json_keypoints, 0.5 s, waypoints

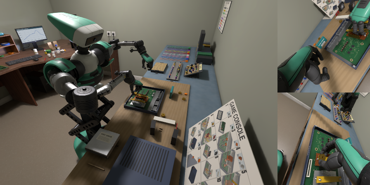R 378 88 76, -1 0 -100, 32 95 -1, 17, tips 15 31 124, 23 62 125, 6 63 126, -10 41 57, -22 41 52. L 398 320 162, 1 1 -100, -91 42 -1, 13, tips 17 -27 106, 17 -67 108, 6 -43 74, -10 -41 66, -21 -39 60. Base. Camera 697 -702 644, -29 78 -55, 94 34 -1
{"right": {"points": [378.5, 88.4, 196.1, 371.7, 70.6, 76.2, 383.4, 105.2, 76.0], "thumb": [15.0, 30.8, 124.3], "index": [23.3, 61.6, 124.8], "middle": [6.3, 63.1, 125.9], "ring": [-10.2, 40.7, 57.0], "little": [-21.6, 40.5, 51.9]}, "left": {"points": [396.6, 319.1, 282.0, 383.2, 326.8, 161.8, 413.3, 312.7, 162.1], "thumb": [16.9, -26.8, 106.4], "index": [17.2, -67.1, 107.8], "middle": [6.4, -43.2, 73.8], "ring": [-10.0, -40.6, 65.6], "little": [-21.2, -39.2, 59.5]}, "base": [0.0, 0.0, 0.000]}

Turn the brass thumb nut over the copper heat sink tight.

{"right": {"points": [377.5, 87.8, 196.1, 366.6, 85.1, 76.2, 387.4, 90.7, 76.1], "thumb": [16.3, 42.4, 121.1], "index": [22.5, 56.4, 123.6], "middle": [6.0, 54.7, 122.7], "ring": [-10.0, 42.4, 55.9], "little": [-21.3, 40.9, 51.4]}, "left": {"points": [396.7, 318.6, 282.6, 383.2, 326.4, 162.4, 413.4, 312.3, 162.8], "thumb": [16.8, -26.9, 106.5], "index": [17.1, -66.7, 107.6], "middle": [6.4, -43.6, 73.5], "ring": [-10.1, -40.7, 65.2], "little": [-21.1, -39.6, 59.1]}, "base": [-0.1, -0.1, 0.000]}
